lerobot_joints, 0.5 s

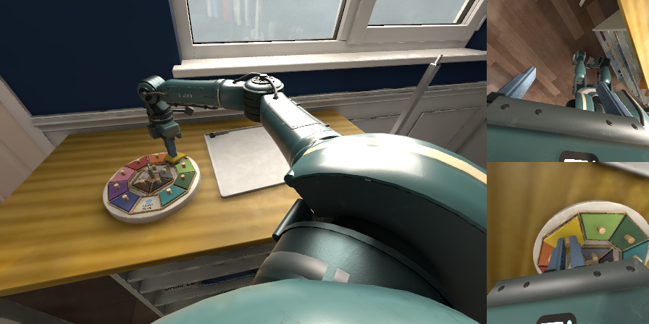R joints 90 41 -93 63 -88 87 121, 583 -318 63, 0 0 -100, -99 15 0, 10. L joints 12 140 24 100 -32 108 -154, 276 312 423, 0 0 -100, 0 -100 0, 110. Torso joints 373. Base. Head -52 40. Camera 81 -67 446, 47 -60 -64, -79 -61 0
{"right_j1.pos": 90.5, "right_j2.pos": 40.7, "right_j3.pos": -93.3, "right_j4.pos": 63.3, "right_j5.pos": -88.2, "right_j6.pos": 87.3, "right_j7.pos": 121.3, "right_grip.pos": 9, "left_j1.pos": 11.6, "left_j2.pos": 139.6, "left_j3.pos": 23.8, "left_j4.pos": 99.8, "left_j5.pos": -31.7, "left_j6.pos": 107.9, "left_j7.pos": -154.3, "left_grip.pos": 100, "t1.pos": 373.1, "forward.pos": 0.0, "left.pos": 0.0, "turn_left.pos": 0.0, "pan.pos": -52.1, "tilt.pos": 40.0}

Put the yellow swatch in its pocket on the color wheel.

{"right_j1.pos": 88.7, "right_j2.pos": 40.4, "right_j3.pos": -93.6, "right_j4.pos": 62.9, "right_j5.pos": -88.7, "right_j6.pos": 85.4, "right_j7.pos": 121.7, "right_grip.pos": 0, "left_j1.pos": 11.5, "left_j2.pos": 139.7, "left_j3.pos": 23.8, "left_j4.pos": 99.8, "left_j5.pos": -31.7, "left_j6.pos": 107.8, "left_j7.pos": -154.3, "left_grip.pos": 100, "t1.pos": 373.1, "forward.pos": -0.1, "left.pos": -0.1, "turn_left.pos": 0.0, "pan.pos": -52.0, "tilt.pos": 40.0}
